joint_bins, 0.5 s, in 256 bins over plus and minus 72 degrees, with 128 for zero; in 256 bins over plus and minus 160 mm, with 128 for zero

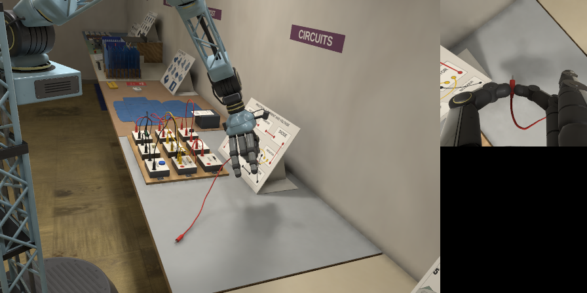R joints 74 56 35 107 79 -33 15, 533 -579 191, 15 -41 -90, -94 -34 0, 4, tips 0 -17 158, 30 103 174, 0 10 161, -30 95 176. Torso joints 707. Base. Camera -431 -1201 712, 72 58 -39, 65 -75 8

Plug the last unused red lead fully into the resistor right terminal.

140 140 154 125 178 103 90 0 128 128 128 128 128 128 128 128 128 128 128 128 128 128 128 128
